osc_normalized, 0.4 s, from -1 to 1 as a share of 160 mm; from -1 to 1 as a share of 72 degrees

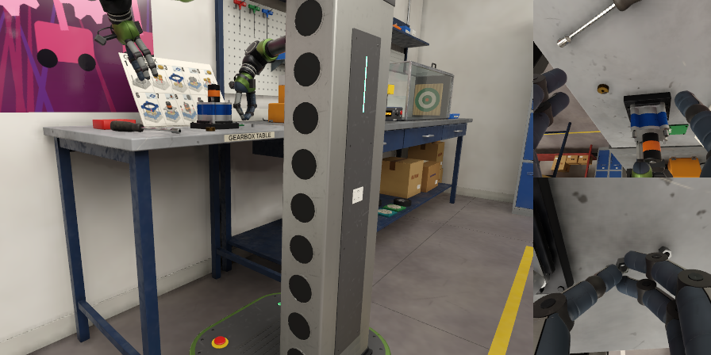R 395 -201 892, 2 -2 -100, 5 -100 2, 0, tips 0 -9 144, 12 10 147, -12 1 144. L 400 182 1012, -10 -36 -93, 97 -26 0, 96, tips 0 57 145, 12 -56 147, -12 -56 147. Base. Camera -521 670 918, 67 -72 -20, -73 -68 1

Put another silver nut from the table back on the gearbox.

[0.014, 0.020, 0.376, -0.003, -0.001, -0.011, 1.00, 0.000, 0.000, 0.000, 0.000, 0.000, 0.000, 0.000, 0.000, 0.000, 0.000, 0.000, 0.000, 0.000, 0.000, 0.000, -0.52, 0.000, 0.000, 0.000, 0.000, 0.000, 0.000, 0.000, 0.000, 0.000, 0.000, 0.000, 0.000]
